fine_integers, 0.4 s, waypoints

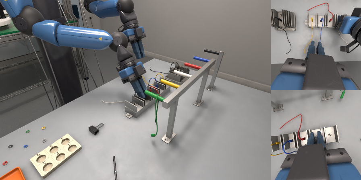R 503 10 59, 55 -3 -83, -4 -100 0, 12. L 381 152 147, 45 -9 -89, -21 -98 0, 12. Base. Camera 799 -399 424, -52 64 -56, 78 63 -1
50343,955,5876,29918,-603,9068,1188,38054,15173,14747,29921,-3179,7222,1192,0,0,0

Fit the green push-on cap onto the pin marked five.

52284,-1404,9621,30325,-953,9314,1193,38044,15179,14749,29920,-3178,7224,1140,-3,-10,-1
